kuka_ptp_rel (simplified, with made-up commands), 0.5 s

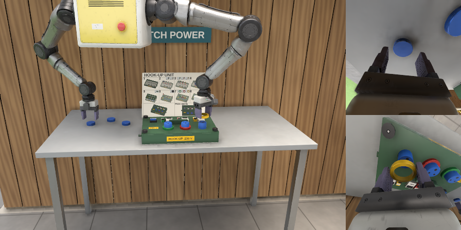R joints -12 83 -67 125 17 -44 28, 100 -411 136, 0 0 -100, -73 69 0, 56. L joints 44 50 -123 113 21 -53 -79, 186 260 49, 0 0 -100, 4 -100 0, 66. Torso joints 601. Base. Camera -1295 -496 614, 93 16 -33, 17 -98 0

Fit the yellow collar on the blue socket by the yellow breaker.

R: PTP_REL {A1 0.05, A2 -0.79, A3 -0.26, A4 -1.11, A5 0.40, A6 0.51, A7 -0.92}
R: GRIP(46.3)
